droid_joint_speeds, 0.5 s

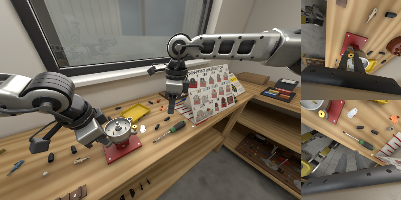R joints 127 48 -111 109 -65 90 -1, 400 -200 188, 0 0 -100, 84 -53 0, 25. L joints 113 35 -102 121 -86 68 -164, 386 51 129, 22 -20 -95, 93 35 14, 18. Torso joints 376. Base. Head -18 31. Camera 125 -27 413, 82 -26 -51, -31 -95 0

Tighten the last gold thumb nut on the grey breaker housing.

[0.00, 0.00, 0.00, 0.00, 0.00, 0.00, 0.00, 0.78, 0.00, 0.00, 0.00, 0.00, -0.01, 0.00, 0.40, 0.70, 0.000, 0.000, 0.000, 0.000, 0.00, 0.00]
